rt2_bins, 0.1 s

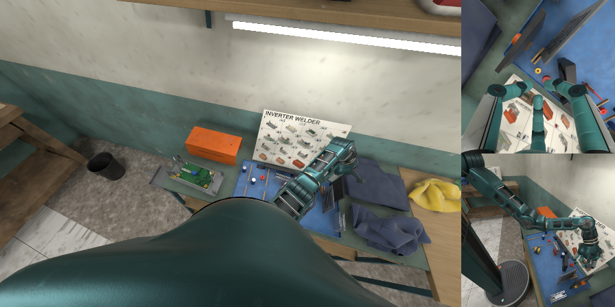R 493 -390 124, -1 -1 -100, -13 99 -1, 23, tips 0 -20 152, 17 10 153, -17 10 153. Base. Camera 98 13 808, 53 10 -84, 19 -98 0

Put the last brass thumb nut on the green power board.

0 128 128 120 128 128 128 216 128 128 128 128 128 128 128 128 128 128 128 128
